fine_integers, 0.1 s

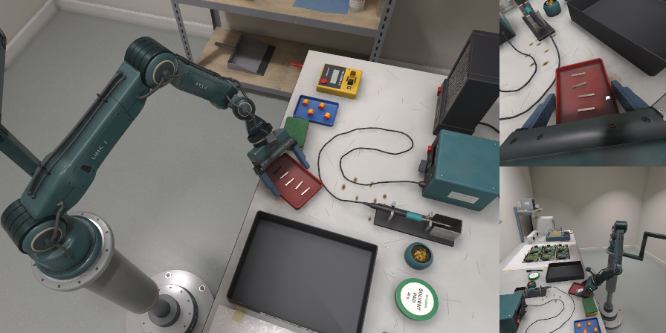R 533 -24 22, 23 -71 -67, -95 -31 0, 102. Camera 286 -428 892, 17 48 -86, 90 -43 -7
53263,-2394,2206,20185,-14723,9018,10201

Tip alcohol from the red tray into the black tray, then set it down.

53263,-2400,2215,20184,-14718,9020,9801
